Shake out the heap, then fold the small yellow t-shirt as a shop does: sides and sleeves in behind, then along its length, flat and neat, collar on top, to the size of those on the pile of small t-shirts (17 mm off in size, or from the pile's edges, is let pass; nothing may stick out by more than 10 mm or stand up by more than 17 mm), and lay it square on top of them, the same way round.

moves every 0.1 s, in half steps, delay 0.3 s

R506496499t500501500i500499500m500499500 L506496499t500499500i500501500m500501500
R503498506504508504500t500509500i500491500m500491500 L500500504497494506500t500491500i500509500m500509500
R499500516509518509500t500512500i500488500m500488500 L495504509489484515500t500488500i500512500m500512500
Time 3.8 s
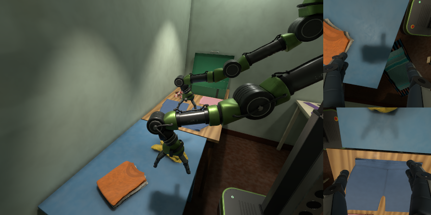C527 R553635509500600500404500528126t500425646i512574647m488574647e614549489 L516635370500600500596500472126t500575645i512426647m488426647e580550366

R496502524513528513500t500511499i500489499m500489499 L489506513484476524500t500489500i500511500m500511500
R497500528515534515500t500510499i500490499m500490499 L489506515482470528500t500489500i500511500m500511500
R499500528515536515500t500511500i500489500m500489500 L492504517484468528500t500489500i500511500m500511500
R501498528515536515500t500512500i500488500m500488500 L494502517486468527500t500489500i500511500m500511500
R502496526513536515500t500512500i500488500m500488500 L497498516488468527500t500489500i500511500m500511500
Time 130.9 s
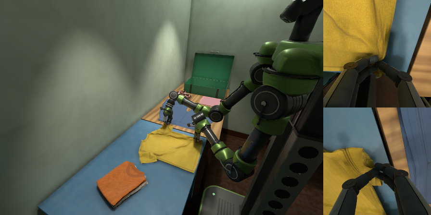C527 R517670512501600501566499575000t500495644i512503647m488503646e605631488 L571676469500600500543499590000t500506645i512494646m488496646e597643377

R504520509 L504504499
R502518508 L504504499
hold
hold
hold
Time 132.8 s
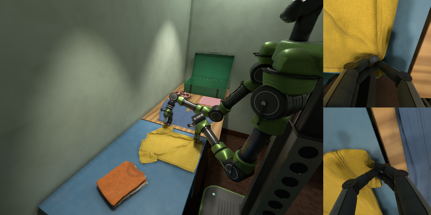C527 R517673514501600502566498575000t500495644i512503647m488503646e605631488 L571677469501600501543498590000t500506645i512494646m488496646e597643376

R491474473504496499500 L496490491505500497500
R490476469505496497500 L498490490507500496500
R489478466507494496500 L497490488509500496500
R486478462507494496500 L494490485509500496500
R483478459507494496500 L494488485509500496500
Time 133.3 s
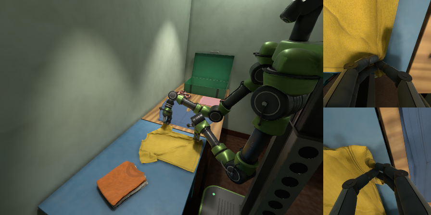C527 R515668509502600506564494577000t500495644i512503647m488503646e603630486 L570675468503600506543493590000t500506645i512494646m488496646e598643374

R483478457507494496500 L494488483509500496500
R482482453507492494500 L494490483511500495500
R482486455507492496500 L493492481511500495500
R481490455507492496500 L494494483511500495500
R482496455507492496500 L494496483511500495500
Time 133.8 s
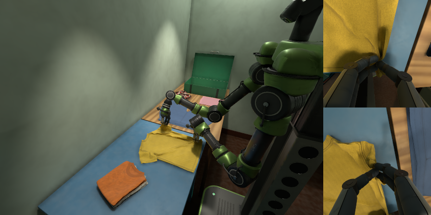C527 R512663501505599511560488579000t500495644i512503646m488503646e599628483 L569673465507599513543485589000t500506645i512494646m488496646e599644371

R482500455509492494500 L496500483511500495500
R483502457509492494500 L494500483511500495500
R482504455509490494500 L494502483513500495500
R483508457509490494500 L494502483513500495500
R483510457509490494500 L494504483513500495500
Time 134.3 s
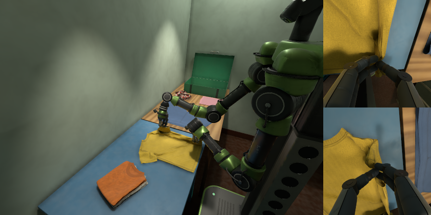C527 R508662491509598518554480582000t500495644i512503646m488503646e595626479 L567672461511597522542476588000t500506645i512494646m488496646e602644366

R483510459509490494500 L494502485513500495500
R484510461509490494500 L496504484513500495500
R484512463509490494500 L497504486511500495500
R484514463507492494500 L497506488511500495500
R486518462507492494500 L495508489509500496500
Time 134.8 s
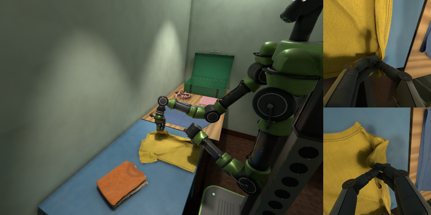C527 R503664482512596525546472584000t500495644i512503646m488503646e590623474 L565673458515594531540465585000t500506645i512494646m488496646e605644362

R486520462507492494500 L497508488509500496500
R487522466507492494500 L497508488509500496500
R488524468507492494500 L498508490511500495500
R489522472505492495500 L498508492511500495500
R490522476505492495500 L498508492509500496500
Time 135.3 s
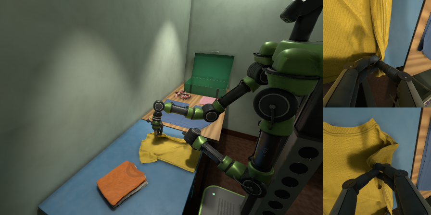C527 R500668474516594532539465585000t500495644i512502646m488503646e585619469 L564674455519590539539457582000t500506645i512494646m488496646e608643360

R493518479505494497500 L499508494509500496500
R496518483503496497500 L499506494507500496500
R497516486503496497500 L501506496507500496500t500473483
R497514488 L501506496506500499500
R498514490501496498500 L501506496508500498500
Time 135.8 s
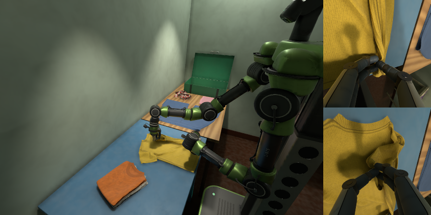C527 R497673468518591537533459585000t500495644i512502646m488503646e580614465 L563676454522586546537449578000t500506645i512494646m488496646e610643359

R498512492501496498500 L500504498506500499500
hold
L500500500502500500500
L502500500
hold
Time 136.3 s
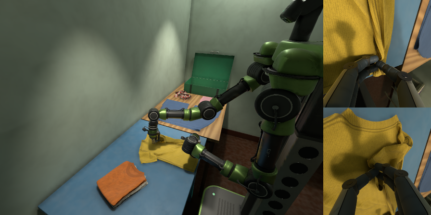C527 R496677466519590539530457585000t500495644i512502646m488503646e577611464 L563678453524583550536445575000t500506645i512494646m488496646e612643359

hold
hold
hold
R503500503
hold
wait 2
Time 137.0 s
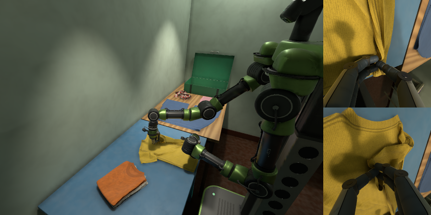C527 R496677466519590539529457586000t500495644i512502646m488503646e577611463 L563678453524583550536444575000t500506645i512494646m488496646e612643359

R502496500t500524485i500479488m500480489 L502496500m500520489
R502494500t500515491i500488493m500488493 L502494500t500482489i500514493m500512493
R501492498t500498498i500505498m500504498 L501494498t500500497i500498498m500497498
R501492498t500485501i500515500m500515500 L501494498t500514500i500487500m500486500
R501494496500500502500t500482502i500518500m500517501 L501496498t500516501i500485501m500484501
R501496496499500502500i500515501m500515501 L499496496t500515502i500487501
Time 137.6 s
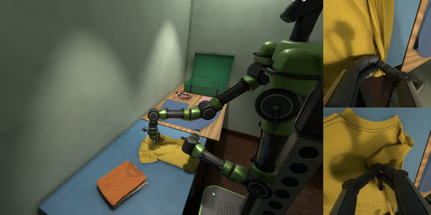C527 R496677466519590539529457586000t500495644i512503646m488503646e577611463 L563677453524583550536444575000t500506645i512494646m488495646e612643359

R500498492495502503500t500494501i500507501m500507501 L498498492494500501500t500506501i500494501m500494501
R498498490491504506500t500499501i500502501m500502501 L495498489491500504500i500499500m500499500
R495500489489504507500m500499500 L495498487485500508500t500499500
R495500487490504509500t500501500i500499500 L494498483485500508500
R494500485489504507500 L494498483484500508500
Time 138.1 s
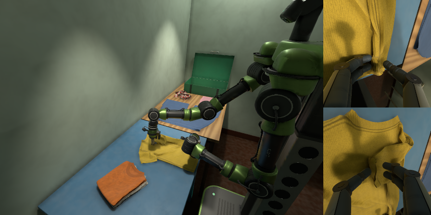C527 R495676464518591537530459586026t500478645i512521646m488521646e577611463 L562677452524584549536446576026t500522645i512479647m488480647e612643359

R495498481489506507500 L493498481485500506500
R493496479489506507500 L493498481485500506500
R493498479489504507500 L493498481485500506500
R492498477489504507500 L493498481485500508500
R495498479491504506500 L493500481485500508500
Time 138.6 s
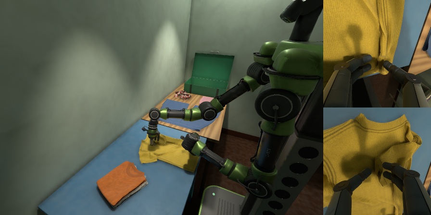C527 R494676461514595529536468588024t500479645i512520647m488520646e578613464 L561677448519590539539456581025t500521645i512480647m488480646e611643359

R495498479491504506500 L493500481485500508500
R494498483491504506500 L493498481485500508500
R495498487489504507500 L494498483485500506500
R496498493489506507500 L494498483485500506500
R500494498489506507500 L494496485487500505500
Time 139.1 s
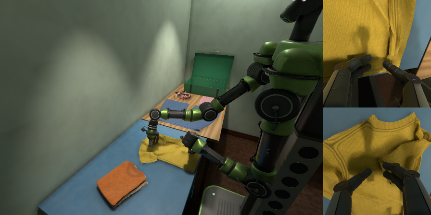C527 R491676456510597522540476589024t500479645i512520647m488520646e579614464 L558677443514595529541468585025t500521645i512480647m488480646e611643359

R500488502487506505500 L497492486491500504500
R501476504487506507500 L497484486493500504500
R501468506487506507500 L497478486493500504500
R502456508487506507500 L495470489491500504500
R501448512487508505500 L495466489491500504500
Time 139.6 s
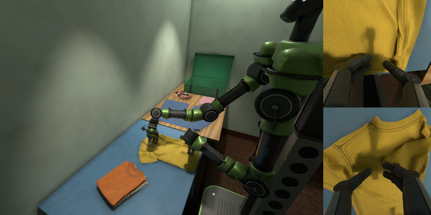C527 R490675454506599513544486588024t500479645i512520647m488520646e581616465 L557676439510597520542477588025t500521645i512480647m488480646e610643360

R501444514487508505500 L496462491493500504500
R504446516489506505500 L498462490493502504500
R505460511493504504500 L499472494
R503478505497502503500
hold
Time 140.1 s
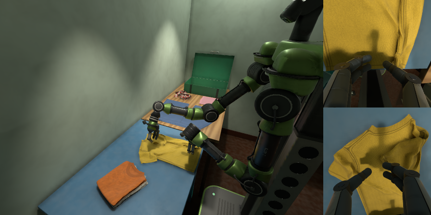C527 R490665456502600503550497587024t500479645i512520647m488520646e584618468 L555669437507599514542484589025t500521645i512480647m488480646e608643361

hold
R502500500
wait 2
R506498525500502500500t500505500i500495500m500496500 L518500514498500500500t500495500i500505500m500504500
R510498549500504500500 L532500529495498503500
R515498566t500505500i500495500m500496500 L543502539493500504500t500495500i500505500m500504500
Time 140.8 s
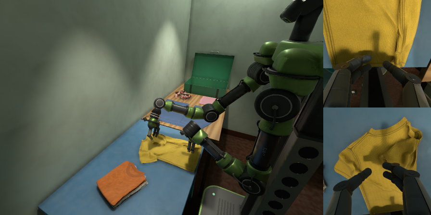C527 R490662457500600501551499586024t500479645i512520647m488520646e585619469 L555667436507599513543486589025t500521645i512480647m488480646e607643362

R515500566498504500500t500505500i500495500m500495500 L541502541493500504500t500495500i500505500m500505500
R514502563500504500500t500505500i500495500 L538504538495500503500t500495500i500505500
R513502559500506500500t500505500i500495500m500495500 L535504534495498503500t500495500i500505500m500505500
R512500555500506500500t500505500i500494500m500495500 L534506530495500503500t500495500i500505500m500505500
R511500551t500505500i500494500m500495500 L532506529495500503500t500495500i500505500m500505500
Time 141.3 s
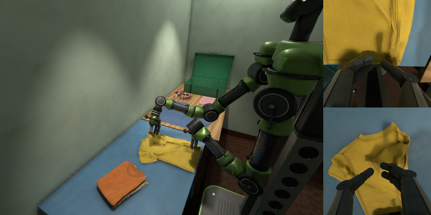C527 R492662467500600500553500585013t500485645i512515647m488516646e586620473 L561667441505600509543490590013t500515645i512485647m488485646e606643362

R510502547500504500500t500505500i500494500m500495500 L530508528493500504500t500495500i500505500m500505500
R509502543500504500500t500504500m500495500 L525510527493500504500t500496500i500505500m500505500
R510504539500506500500t500501500i500499500m500499500 L522510523493500504500t500498499i500502499m500502499
R509504535t500507497i500493497m500495498 L519510520t500489495i500509496m500508496
R508508533500504500500t500516492i500487494m500488495 L518512516496500501500t500480489i500516492m500515493
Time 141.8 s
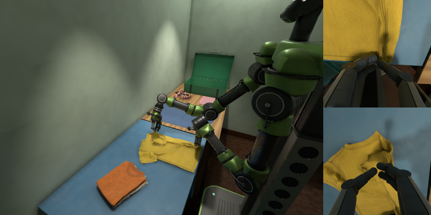C527 R494662479500600500556500583000t500493646i512506647m488509647e588621478 L568669448502600504543496590000t500508645i512492647m488492647e604644363

R507512529t500524485i500480489m500481490 L516518513t500479487i500517491m500516492
R507520527t500516491i500486493m500488494 L513522511t500487493i500511495m500511496
R508524523t500508496i500493496m500494497 L511522512t500494497i500506497m500505498
R505526519t500502498i500497498m500498499 L511522510t500501500i500501500m500499500
R503526514t500498501i500501500m500502501 L508518506t500502500i500499500m500499500
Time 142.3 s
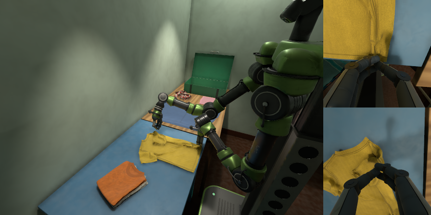C527 R496664487500600500558500581000t500499644i512502646m488503645e589622481 L572672453500600500543500590000t500501643i512497645m488497645e602644365

R500524506t500499500 L504516499t500497499i500503499m500503499
R494520500i500499500m500501500 L501512496t500486492i500512494m500511495
R490518494 L498508490t500477485i500519489m500518490
R486516493 L495506489t500477485i500519489m500518490
R484514494 L494504485t500480487i500518490
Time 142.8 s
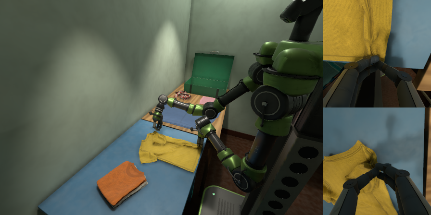C527 R496670491500600500558500581000t500496644i512504646m488505646e590622483 L573676455500600499543500590000t500504644i512496646m488496645e603644365

R484512494t500510495i500491496m500492497 L494504485
R486512493t500519488i500483491m500485492 L494502485
R488510493t500523485i500479488m500481490 L496502484
R490510492t500522486 L496500483
R490508492 L494500483
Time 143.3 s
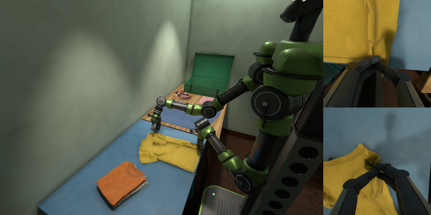C527 R493674490500600500558500581000t500497644i512503646m488504645e587619483 L572678452500600500543500590000t500499642i512499644m488498644e604644363

R490510494 L494500483
R490508494 L494500483
R490506494 L493500481
R492504494 L494498483
R495502497t500519488 L497498488
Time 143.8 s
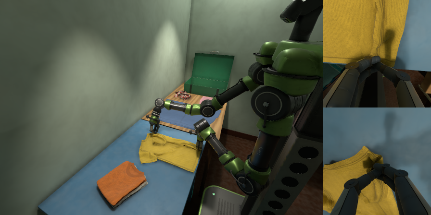C527 R490677489500600500558500581000t500501642i512501645m488502644e585617482 L571678449500600500543500590000t500499642i512499644m488498644e605643361

L499498494
Ri500482490
hold
L502500500
hold
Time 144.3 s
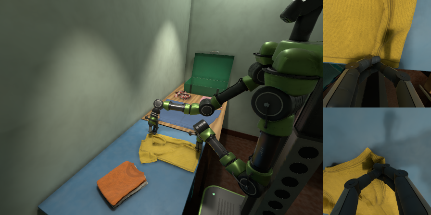C527 R488678488500600500558500581000t500501642i512500645m488502644e583615482 L569678446500600500543500590000t500499642i512499644m488498644e606643359

hold
R501500498 L502500500
R501502498 L502502500
L502504500
R502504500 L502504500
R502504500 L502504500
R502504500 L502504500
R502502500
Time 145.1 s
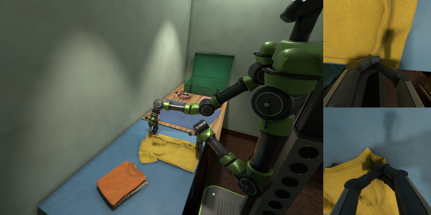C527 R488678488500600500558500581000t500501642i512500645m488502644e583615482 L569679446500600500543500590000t500499642i512499644m488498644e606643359

L500502500
R502500500
hold
hold
hold
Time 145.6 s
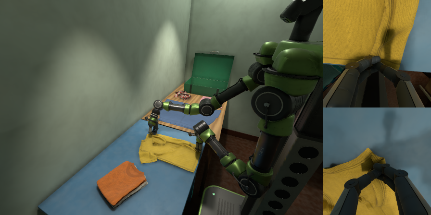C527 R488679488500600500558500581000t500501642i512500645m488502644e582615482 L569680446500600500543500590000t500499642i512499644m488498644e606643359

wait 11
R502490500 L502490500
R502480500 L501482498
R502472500 L501476498500500502500
R504470499 L501476498
R508468498 L499476502
R513470495 L495476505
R521470493 L488478511
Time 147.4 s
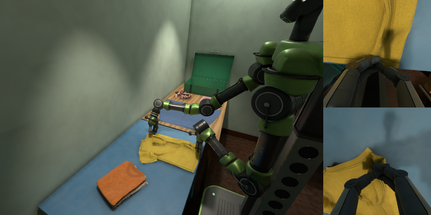C527 R488677488500600500558500581000t500501642i512500645m488502644e583615482 L569677446500600500543500590000t500499642i512499644m488498644e606643359

R530470488 L485480514
R540470486t500517489i500484491m500485492 L478482520
R546472484t500511493i500490494m500491495 L477484522t500483490i500515492m500515492
R534480489t500505497i500495497m500495498 L484488517t500489493i500510495m500509495
Rt500499500i500499499m500501500 Lt500495497i500505498m500505498
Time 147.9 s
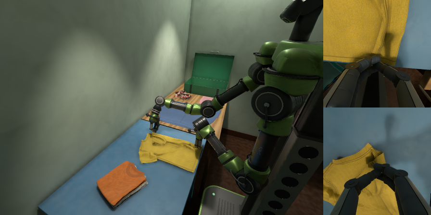C527 R491670487500600500558500581000t500501642i512500645m488502644e586619481 L567673447500600500543500590000t500499642i512499644m488498644e604644362

Rt500496502i500502501m500503502 Lt500501500i500501500m500499500
Rm500503501 Lt500504501i500497501m500497501
Rt500497501 Lt500503501m500497501
Ri500501500
Lt500502501
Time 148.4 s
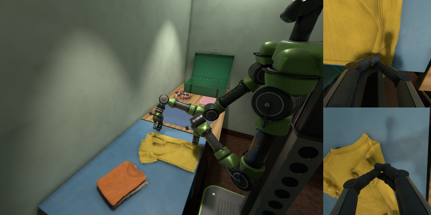C527 R497667485500600500558500581000t500498643i512503646m488504645e591623480 L564670450500600500543500590000t500501642i512498645m488497645e601644367

R501502489500498500500 L495494487502498500500t500504501i500497501m500497501
R501508473 L481484464502494500500t500511502i500490501m500491501
R502514458t500497500i500502500 L466474440500490500500t500518502i500483501m500485501
R500516452 L458470430500488500500t500517501i500484501m500485501
R501516454i500502501 L453472427500488500500
R500516459 L447474429500488500500t500504500i500495500m500496500
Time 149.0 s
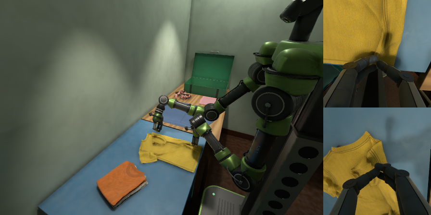C527 R497668482500600500558500582000t500497643i512503646m488505646e591623479 L562669447500600500541500591003t500510644i512491646m488490646e602644366

R499516465 L444478432498488500500i500499500
R498516468m500499500 L442480432498490500500
R498516474t500499501 L437482431498488500500
R497518478 L432484428500484500500
R498518482 L424486426499480502500t500499501i500501500
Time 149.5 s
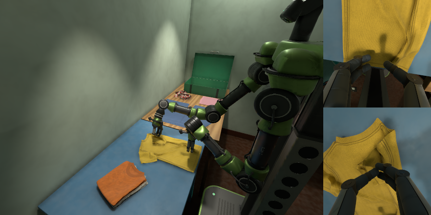C527 R497672473500600500558500582000t500495642i512504646m488506646e592624475 L550663431500600501533499595028t500523645i512478647m488478647e605644364

R498518484t500509495i500492496m500492496 L417488426499478502500
R497516486t500518489i500485491m500485492 L415488433498476500500
R497512488t500520487i500483490m500483491 L419490440498476500500
R497510486t500512494i500489495m500489495 L426494453498480500500
R496506483t500504498i500495498m500495498 L437498462498484500500
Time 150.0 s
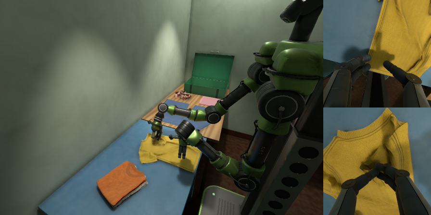C527 R496676468500600500558500582000t500497642i512503646m488504645e592625473 L533660415500600501520499598027t500522646i512479647m488478647e602644367

R495502481t500499502i500499501m500500501 L446498472499486502500
R495500479t500508497i500491496m500493497 L453498477500488502500
R495500479t500517490i500483491m500485492 L456498480500488502500
R495502479t500520488i500481489m500482490 L457498484500490500500
R495502481m500483490 L457498486498488500500
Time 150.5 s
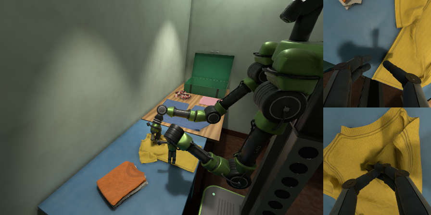C527 R494678465500600500558500582000t500499641i512503646m488503646e591624472 L518659406500600500505500600027t500522646i512479647m488478647e592643369

R496502484i500482490 L458498490498488500500
R497500488 L459498492500488502500
R499502494 L457498494500490502500
R501502496t500518489i500482490 L456498497500490500500
R501504498 L455498501500488500500
